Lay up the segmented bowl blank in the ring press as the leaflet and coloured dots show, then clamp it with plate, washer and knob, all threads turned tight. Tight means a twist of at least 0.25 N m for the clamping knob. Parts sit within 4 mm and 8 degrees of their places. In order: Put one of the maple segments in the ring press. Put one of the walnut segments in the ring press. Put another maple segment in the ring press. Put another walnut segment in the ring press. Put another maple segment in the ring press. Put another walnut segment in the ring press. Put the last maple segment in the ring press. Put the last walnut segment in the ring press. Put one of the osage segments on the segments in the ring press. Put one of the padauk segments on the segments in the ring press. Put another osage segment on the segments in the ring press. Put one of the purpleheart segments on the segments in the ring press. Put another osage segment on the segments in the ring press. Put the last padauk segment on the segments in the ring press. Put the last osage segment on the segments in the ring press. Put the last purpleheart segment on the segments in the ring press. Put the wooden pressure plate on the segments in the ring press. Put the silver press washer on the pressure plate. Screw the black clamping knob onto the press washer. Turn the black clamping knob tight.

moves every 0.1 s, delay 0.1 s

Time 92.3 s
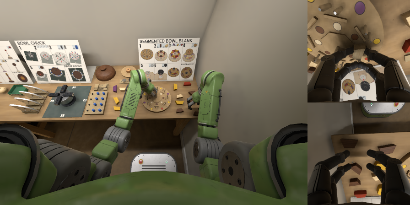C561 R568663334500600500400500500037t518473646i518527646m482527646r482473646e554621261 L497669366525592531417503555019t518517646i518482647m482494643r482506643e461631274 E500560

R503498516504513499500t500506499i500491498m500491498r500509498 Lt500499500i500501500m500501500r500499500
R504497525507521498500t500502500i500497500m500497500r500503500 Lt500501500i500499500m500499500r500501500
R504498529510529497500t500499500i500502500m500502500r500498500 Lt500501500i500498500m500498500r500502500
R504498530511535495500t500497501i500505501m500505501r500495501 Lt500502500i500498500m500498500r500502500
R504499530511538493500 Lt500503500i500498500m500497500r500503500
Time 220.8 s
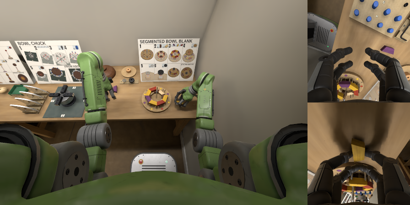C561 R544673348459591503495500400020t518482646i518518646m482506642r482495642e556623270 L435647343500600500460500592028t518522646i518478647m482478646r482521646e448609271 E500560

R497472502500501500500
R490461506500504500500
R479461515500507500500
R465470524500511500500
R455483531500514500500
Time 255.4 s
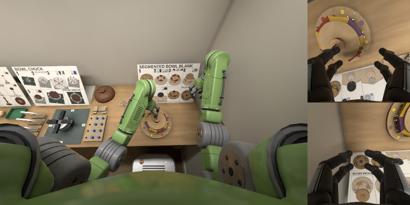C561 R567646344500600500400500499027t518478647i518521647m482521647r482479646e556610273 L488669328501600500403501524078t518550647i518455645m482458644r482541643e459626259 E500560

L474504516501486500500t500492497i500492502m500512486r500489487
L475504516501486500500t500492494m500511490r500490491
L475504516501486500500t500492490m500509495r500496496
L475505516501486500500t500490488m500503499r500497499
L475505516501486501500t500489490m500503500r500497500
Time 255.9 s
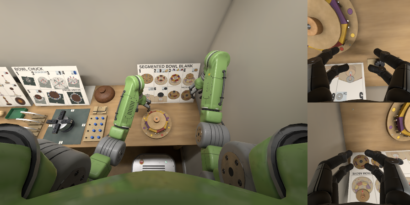C561 R567646344500600500400500499027t518478647i518521647m482521647r482479646e556610273 L476672336501600501400501501075t518538639i518447647m482473631r482529631e457628263 E500560

L475504516501486501500t500491494
L475504517501486500500t500494497
L475505516501486500500t500499502i500503500m500502499r500498499
L474504516501486501500t500503504i500512500m500507497r500493497
L474504516501486501500t500505501i500504500m500499500r500499500e495497514
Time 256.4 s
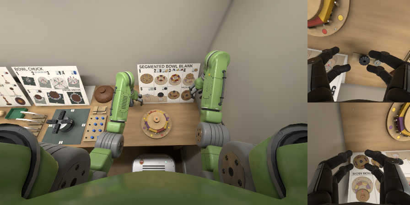C561 R567646344500600500400500499027t518478647i518521647m482521647r482479646e556610273 L463675345500600502403501476063t518528632i518448647m482475630r482526630e455629270 E500560

L474504516501486500500t500501498i500507498m500498501r500501501
L475505516501487500500t500499497i500509491
L474506517501488501500t500498498i500512486
L475507517500489501500t500498499i500512486
L475509516500490500500t500498500i500510491
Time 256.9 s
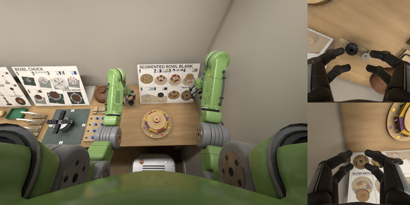C561 R567647344500600500400500499027t518478647i518521647m482521647r482479646e556611273 L449678355499600502412500453048t518529631i518465637m482474631r482525631e451628278 E500560

L476512515501491500500t500495499i500501502m500504499r500497499
L481516511501493500500t500491498i500505503m500509497r500491497
L487517508501495500500t500500499i500502499m500501500r500499500
L493515503t500499500i500509494m500504499r500496499
L498512500t500497499i500513491m500506497r500494497
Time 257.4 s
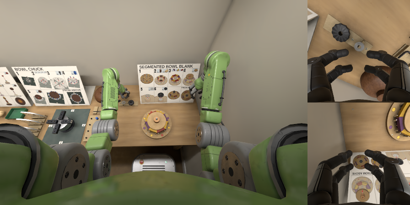C561 R568647344500600500400500499027t518478647i518521647m482521647r482479646e556611273 L439687361499600502419501442035t518525629i518474632m482479630r482521629e448628283 E500560

Lt500501501i500500499m500496501r500504501
L501501499r500506502
Li500494503
hold
hold
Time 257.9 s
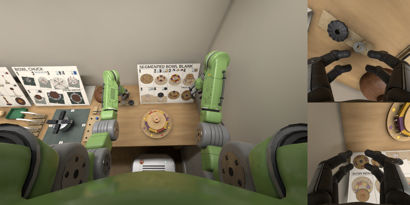C561 R567647344500600500400500499027t518478647i518521647m482521647r482479646e556611273 L439689361499600503419501442034t518525630i518475630m482475631r482525631e448629283 E500560

hold
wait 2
L499509500500500501500
L499518500
L500518499
L500513499
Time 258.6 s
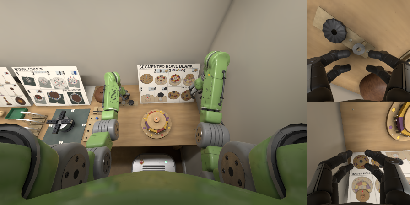C561 R567647344500600500400500499027t518478647i518521647m482521647r482479646e556611273 L439694361498600502419500442035t518526630i518475630m482475631r482525631e448630283 E500560

L500507499
L500503499
hold
hold
Lt500495500i500503500m500503500r500497500
Lt500493500i500508500m500508500r500492500
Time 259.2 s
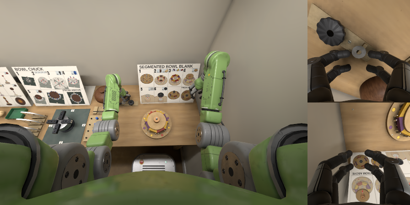C561 R567647344500600500400500499027t518478647i518521647m482521647r482479646e556611273 L439696362498600503419500442031t518523631i518476630m482476631r482524631e448631283 E500560

Li500510500m500505500r500495500
Li500505500m500505500r500495500
Lt500503500i500501500
Lt500501499i500503498m500503499r500497499
Lt500499498i500505497m500504497r500496497
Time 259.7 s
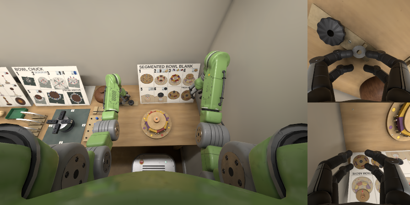C561 R567647344500600500400500499027t518478647i518521647m482521647r482479646e556611273 L439696362498600503419500442023t518522630i518482630m482483630r482517630e448631283 E500560

L500500499t500496499i500506498m500506498r500494498
Li500506498
hold
hold
L500497499t500496498
